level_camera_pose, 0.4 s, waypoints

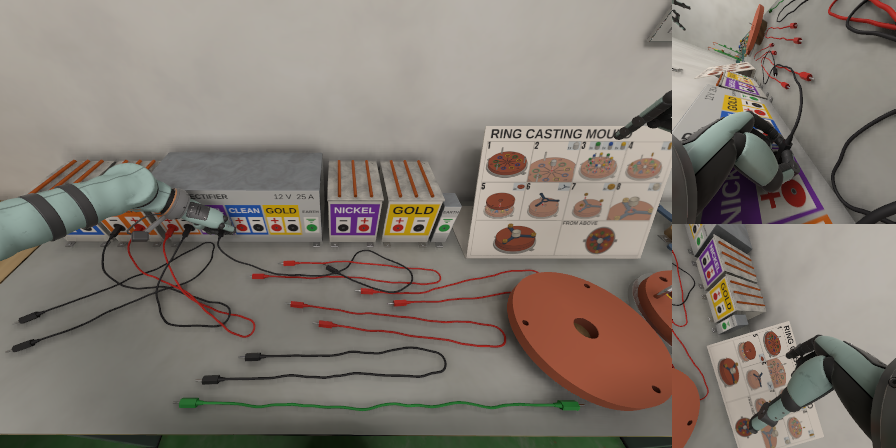R 409 164 289, 27 96 11, -36 0 93, 61, tips 13 -11 103, 13 89 104, 5 37 63. L -273 462 422, 2 94 35, -100 0 5, 0, tips 17 -32 88, 16 -49 92, 5 -38 52. Base. Head 0 34. Camera 508, 0 71 70, 100 0 0
R602541322527596511464500593061t500500500i500500500m500500500 L432615356502594535400500505000t500500500i500500500m500500500 B500500500 E500500

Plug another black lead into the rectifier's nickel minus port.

R603541323527596511464500593060m500500501 L432615356502594534400500505002t500502499i501499500m500500499 B500499500
